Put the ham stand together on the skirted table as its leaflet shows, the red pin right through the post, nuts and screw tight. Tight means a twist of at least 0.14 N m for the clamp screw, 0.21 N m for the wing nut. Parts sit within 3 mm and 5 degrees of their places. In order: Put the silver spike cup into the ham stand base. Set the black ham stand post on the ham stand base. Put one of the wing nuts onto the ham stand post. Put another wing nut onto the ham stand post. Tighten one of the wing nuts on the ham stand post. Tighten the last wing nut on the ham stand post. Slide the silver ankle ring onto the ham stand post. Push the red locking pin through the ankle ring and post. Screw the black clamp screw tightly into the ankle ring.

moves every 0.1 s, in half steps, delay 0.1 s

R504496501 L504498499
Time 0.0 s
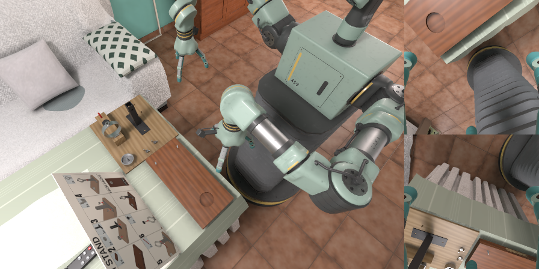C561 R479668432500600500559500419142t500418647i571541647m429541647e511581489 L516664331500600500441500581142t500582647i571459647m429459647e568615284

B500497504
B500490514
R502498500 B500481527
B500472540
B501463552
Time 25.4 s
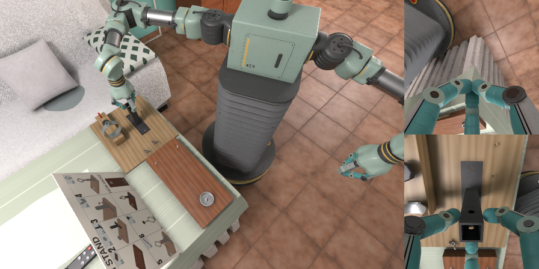C561 R414692397500600500598500522032t500476646i521512646m479512646e418629467 L613673314480598505565517426000t500508646i506497647m493497647e679639349

Rt500498501i502501501m502499501
hold
Rt500505498i495497498m505497498
Rt500513495i485491493m513492493
Rt500520491i477487487m521488487
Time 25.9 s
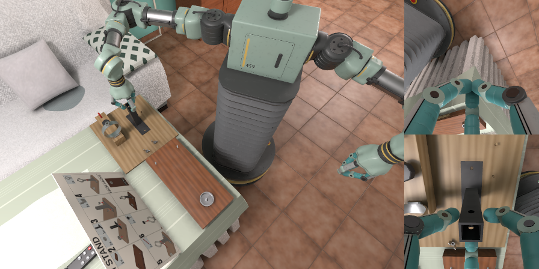C561 R414692397500600500598500522032t500474646i522513646m481511646e418629467 L613673314480598505565517426000t500508646i506497647m493497647e679639349

Rt500515494i484490492m517490490
Rt500513495i486490493m515491492
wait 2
R511470490500512500500
R523448475500524500500
R543442451500546500500t500514494i485488492m514492492
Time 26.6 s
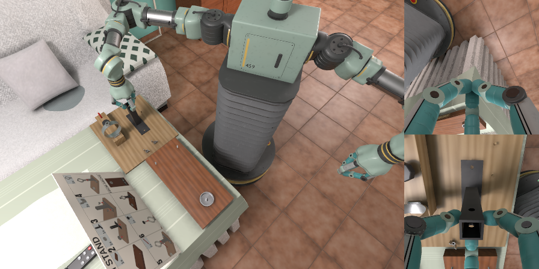C561 R415691396500600501598500519024t500478646i518512645m486508644e418629467 L613673314480598505565517426000t500508646i506497647m493497647e679639349

R560452435500562500500t500516492i482486489m514492491
R571462423500574500500t500518491i480484487m517491489
R574468420500580500500t500519491i479484486m518490489
R574472418500582500500i479483486e489502396
R576476418500584500500m517491489
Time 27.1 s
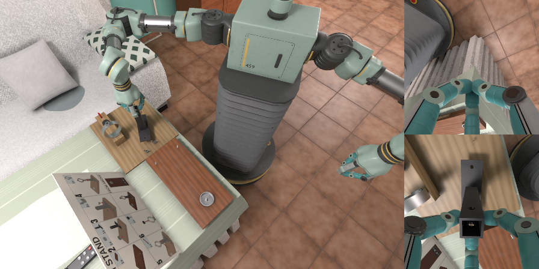C561 R426683382500600501597500474023t500478646i518512645m487508644e415630453 L613673314480598505565517426000t500508646i506497647m493497647e679639349

R574476418500584500500
R574476418498584500500
R576476418498582500500
R576478418498582500500
R576480418500582500500
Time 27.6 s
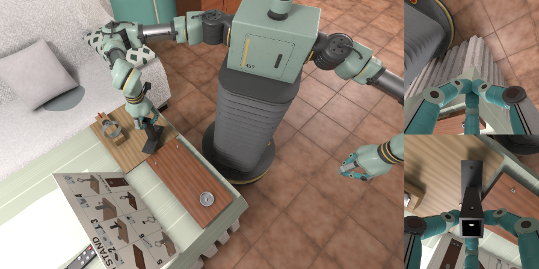C561 R441679365500600500567500426023t500478646i518512645m487508644e415631432 L613673314480598505565517426000t500508646i506497647m493497647e679639349

R574484420500580498500t500519490i479482485m516491490
R563496431500566498500
R551508447500548500500
R533510469500528500500
hold
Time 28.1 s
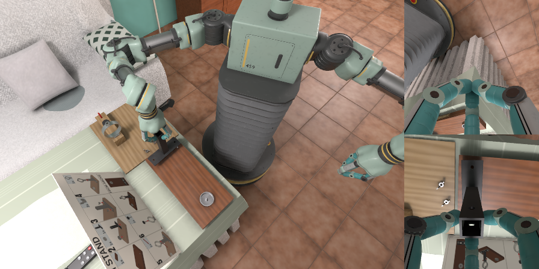C561 R453678351501600501528501404023t500478645i518511645m487508644e420634412 L613674314480598505565517426000t500508646i506497647m493497647e680639349

hold
hold
Ri480481485m515491491
hold
R498494500
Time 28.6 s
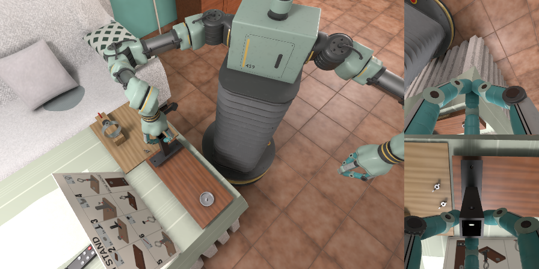C561 R455680349501600501523501403023t500478645i518511645m487508644e421635409 L613673314480598505565517426000t500508646i506497647m493497647e680639349

R496496499500500498500
R497498497501500496500
R498502500
R500506500
R500506502t500520490i479480484m514492491
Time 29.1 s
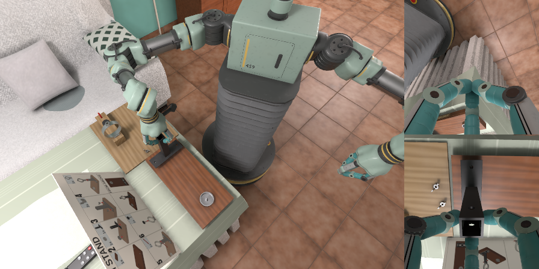C561 R454680349502600501522501403023t500478645i519511645m487508644e421636409 L613674314480598505565517426000t500508646i506497647m493497647e680639349

R500508502
R500506502
R501508502
R501508502m513492492
R501508502
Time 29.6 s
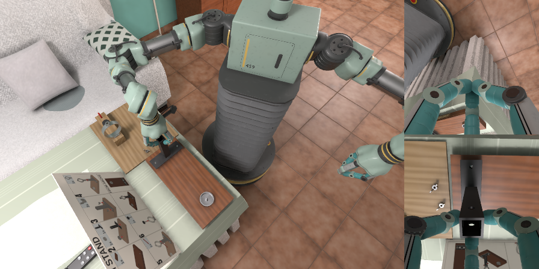C561 R454683349502600501523501403023t500478645i519511645m487508644e422637409 L613673314480598505565517426000t500508646i506497647m493497647e680639349

R501508502
R500508502
R500508502
R500506502i479480483m513493493
R501494502
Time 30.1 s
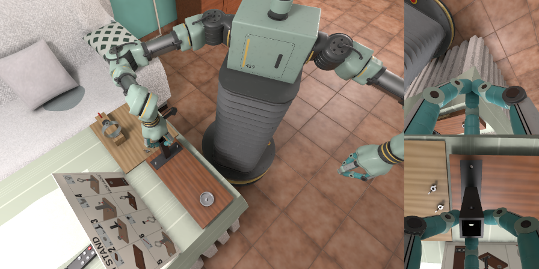C561 R454685349502600501523501403023t500478645i519511645m487507644e422639410 L613673314480598505565517426000t500508646i506497647m493497647e680639349

hold
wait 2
Ri479479483m512493493
hold
R500498502t501517492i481485487m509495495
Rt500507497i493493496m504498498
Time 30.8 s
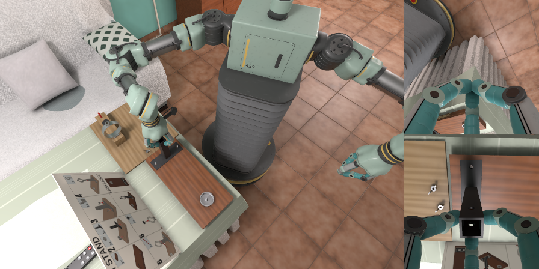C561 R454685349502600501523501403023t500478645i518511645m487508644e422639410 L613673314480598505565517426000t500508646i506497647m493497647e680639349

Rt500499500i501500500m499500500
Rt500498500i502501500m498501500
Rt500497500i502501500m497502500
Rt500497500i503501500m497502500
Rt500492500i507503500m490506501
Ri506503501m490506502
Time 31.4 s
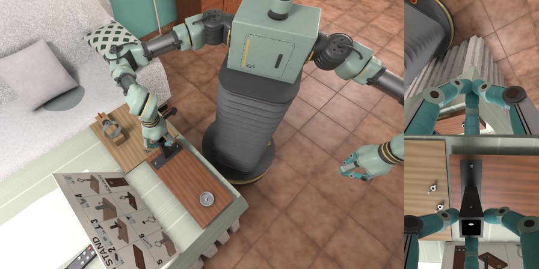C561 R454685349502600501523501403030t500474646i521513645m484509644e422639410 L613674314480598505565517426000t500508646i506497647m493497647e680639349

Rt500496501m491505502
hold
hold
Rm498501500
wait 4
R499498504
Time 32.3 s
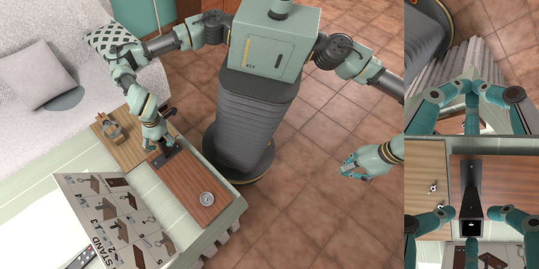C561 R454685349502600501523501403047t500468647i527515646m472516646e422639410 L613674314480598505565517426000t500508646i506497647m493497647e679639349

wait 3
R497458503500494500500
R490420506500484500500t500505500i497498500m503498500
R461394515498464501500t500513500i490494500m510494500
R430400525498444501500t500513500
R400454535498430501500t500506500i490494500m510494500
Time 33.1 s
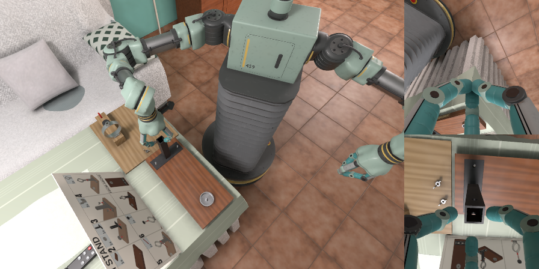C561 R452676349502600501530501405039t500473647i524514647m475514646e421633410 L613674314480598505565517426000t500508646i506497647m493497647e679639349

R387516537498424500500t500505500i496498500m504498500
R396578536500422500500i496498500m504498500
R412616531500422502500t500507497i494497497m506497497
R436640523498422501500t500501500i498499500m502499500
R454648517498422501500 Li495503497
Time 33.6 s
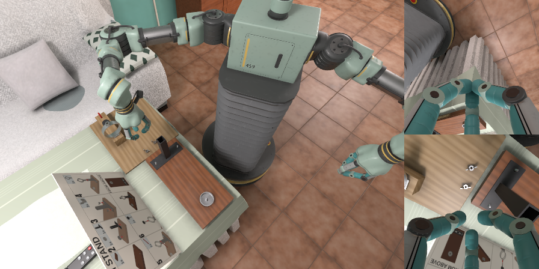C561 R433680356501600501573500432017t500484646i514508646m485509646e417630423 L613673314480598505565517426000t500508646i506497647m493497647e679639349

R472646512498426501500t500498501
R485636509498434501500
R494616507498448501500
R499594504498464501500
R501558502
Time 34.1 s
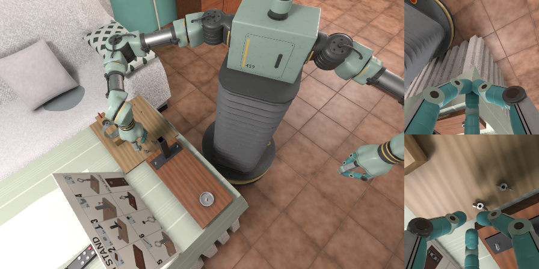C561 R426706358501600501596499471017t500484647i514508647m486509646e417641427 L613673314480598505565517426000t500508646i506497647m493497647e679639349

R501528502
hold
hold
hold
R502508500
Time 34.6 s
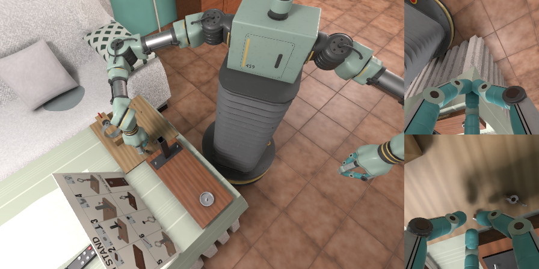C561 R426716358500600500598500482017t500484647i514508647m485509646e418644427 L613673314480598505565517426000t500508646i506497647m493497647e679639349

R502520500
R502526500
R502526500
hold
R501508502
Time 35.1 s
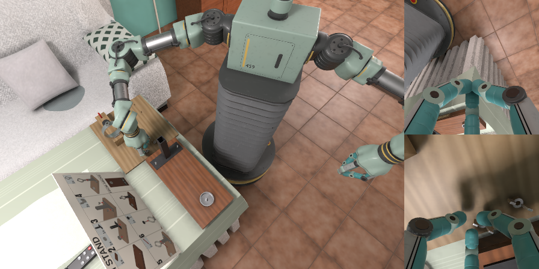C561 R426720358500600500598500482017t500484647i514508647m485509646e418646427 L613673314480598505565517426000t500508646i506497647m493497647e679639349

hold
hold
hold
Rt500504500i496498500m503498500
Rt500505500m504497500
Rt500505500i496497500
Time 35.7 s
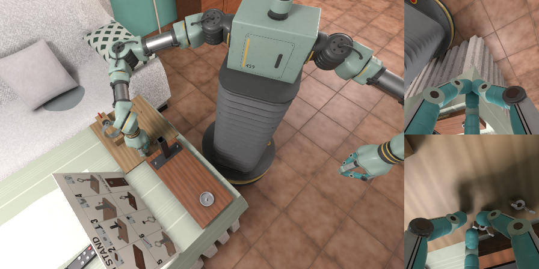C561 R426721358500600500598500482014t500486647i512507647m487508647e418646426 L613673314480598505565517426000t500508646i506497647m493497647e679639349

Rt500505500i495497500m504497500
Rt500505500i495497500m504498500
Rt500505500i495497500m504498500
Rt500505500i497499500m505497500
Rt500502498i495498497m504498497
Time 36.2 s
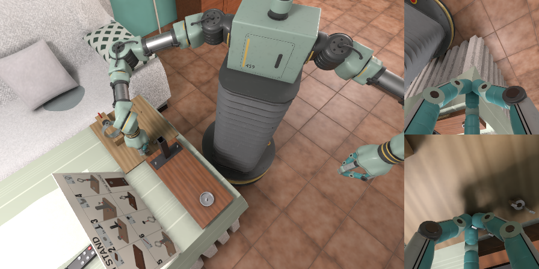C561 R426721358500600500598500482001t500492647i508504648m491505647e418646426 L613673314480598505565517426000t500508646i506497647m493497647e679639349

Rt500502498i495497496m505498497
Rt500502497i493497495m506497495
Rt500505497i490495494m510496494
Ri490496495m509496495
hold
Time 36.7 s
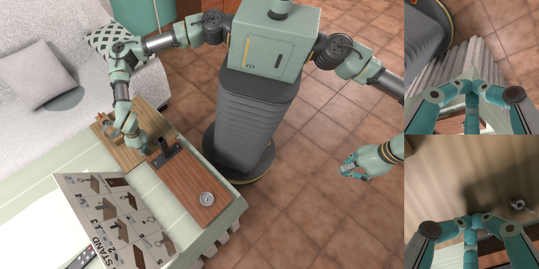C561 R426721358500600500598500482000t500494645i507502646m492503646e418646427 L613673314480598505565517426000t500508646i506497647m493497647e679639349

R505484495500496500500
R512460485502488499500
R525442465503476497500
R541436442503462495500m509497495
R551442428504454493500
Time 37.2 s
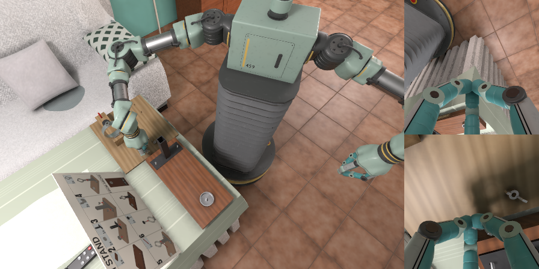C561 R429716355501600501599499490000t500494645i506502646m492503646e418645424 L613673314480598505565517426000t500508646i506497647m493497647e679639349

R557450422504450491500
R551466430504456493500
R541486444501468494500
R528500464501482496500
R517504482500492498500
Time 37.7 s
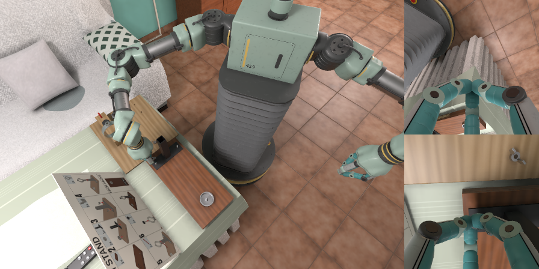C561 R438709341506600504598494519000t500494645i506502646m492503646e422641408 L613674314480598505565517426000t500508646i506497647m493497647e679639349

hold
hold
Ri490497494
R500498502
hold
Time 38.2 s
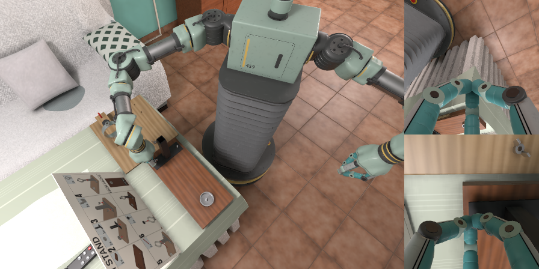C561 R440709339506600505598493521000t500494645i506502646m492503646e424642405 L613673314480598505565517426000t500508646i506497647m493497647e680639349

R500500502501500496500
R500504502504500493500
R500508500504500493500
R500510502503500495500
R501512502
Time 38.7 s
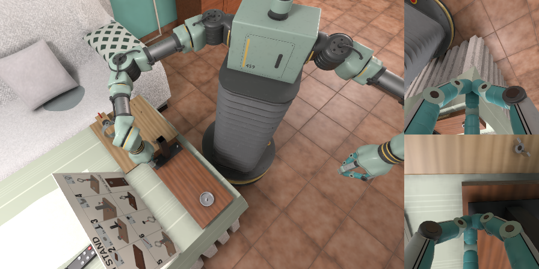C561 R440710339509599507597490521000t500495645i506502646m492503646e424642404 L613674314480598505565517426000t500508646i506497647m493497647e680639349

R501510502
R501510502
R500510502
R500512502
R500510502
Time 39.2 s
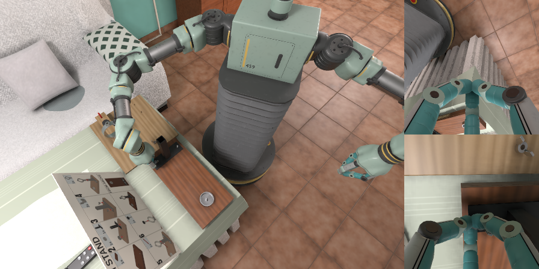C561 R440713339510599507597489521000t500495645i506502646m492503646e425644404 L613673314480598505565517426000t500508646i506497647m493497647e680639349

hold
R500504502
R500498502
hold
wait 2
Rt500503498i489498494m509497495
